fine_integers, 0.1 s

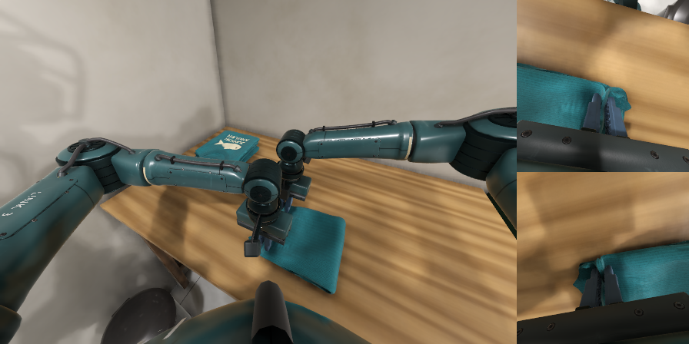R 455 -57 801, 0 -1 -100, -42 -91 2, 7. L 335 1 801, -1 -3 -100, 42 91 -3, 9. Base. Head 3 39. Camera 114 5 1208, 78 4 -63, 5 -100 0
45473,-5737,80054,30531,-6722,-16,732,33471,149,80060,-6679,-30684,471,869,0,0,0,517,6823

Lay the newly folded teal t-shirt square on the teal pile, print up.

45634,-5380,80100,30987,-6822,68,1832,33530,439,80108,-6696,-30755,-414,4866,0,15,3,545,6839
